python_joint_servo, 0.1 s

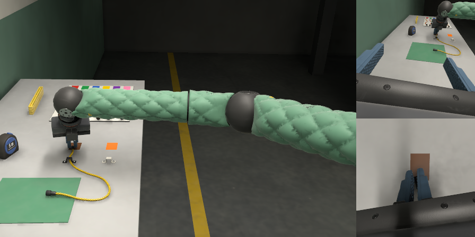R joints 79 21 -80 61 -129 81 73, 1083 -171 20, 40 -25 -88, -54 -84 0, 8. L joints 43 81 -51 129 14 -10 -125, 711 319 193, 80 -59 -12, -60 -77 -19, 110. Torso joints 564. Camera 83 475 629, 59 -69 -41, -75 -66 3
right.servo_j([1.374, 0.373, -1.393, 1.065, -2.255, 1.408, 1.282])
right.gripper.move(0.008)
left.servo_j([0.748, 1.418, -0.893, 2.258, 0.248, -0.180, -2.184])
left.gripper.move(0.110)
torso.move(0.564)

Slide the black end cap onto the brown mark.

right.servo_j([1.379, 0.360, -1.396, 1.002, -2.271, 1.392, 1.285])
right.gripper.move(0.007)
left.servo_j([0.746, 1.419, -0.892, 2.258, 0.247, -0.180, -2.183])
